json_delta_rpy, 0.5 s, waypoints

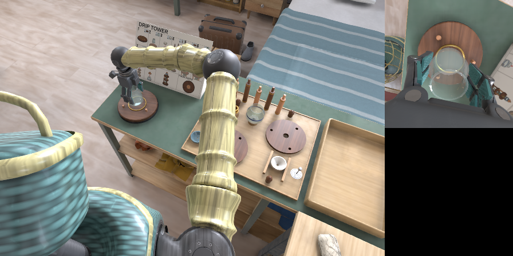R 814 116 108, -1 0 -100, 92 -39 -1, 77. Camera 0 -215 1065, 54 3 -84, 3 -100 -2

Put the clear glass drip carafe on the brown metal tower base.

{"arm": {"position": {"x": 0.6, "y": -1.3, "z": -5.8}, "rotation": {"roll": 0.0, "pitch": -0.1, "yaw": 0.0}, "grip": 0.60}}
